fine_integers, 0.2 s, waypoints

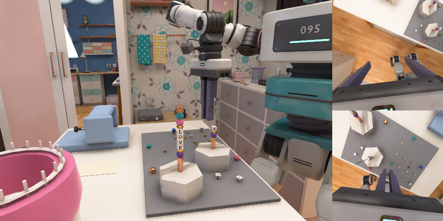R 399 -158 904, 1 0 -100, -21 -98 0, 12. L 355 234 1065, 0 0 -100, 0 -100 0, 128. Base. Camera 868 231 1078, -60 -76 -25, -78 63 -2
39943,-15808,90411,-31226,3278,-137,1157,35468,23386,106531,31415,-2,13,12800,0,0,0

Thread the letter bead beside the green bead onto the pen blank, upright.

41188,-14493,95111,-31085,4919,-55,872,35471,23391,106535,31411,-5,16,12800,5,-1,3
